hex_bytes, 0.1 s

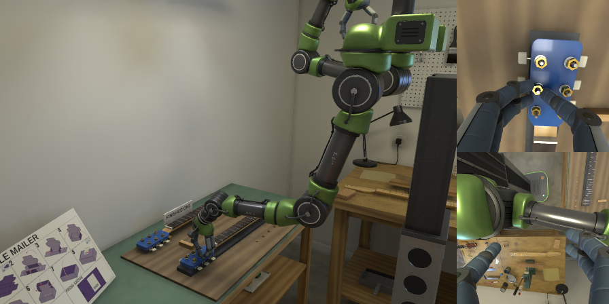R 504 -74 1459, 12 98 -13, -83 17 54, 90, tips 0 -54 146, 12 53 147, -12 53 147. L -91 745 1219, 0 100 0, -79 0 61, 8, tips 0 19 146, 12 -7 146, -12 -5 147. Base. Camera 1672, 0 27 96, 100 -1 0

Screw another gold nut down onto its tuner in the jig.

80B7FD7FF80080080048F8008008008008008008008008008067FE801800800800FFF8007DC7F38007E97F380080C7F5800800800
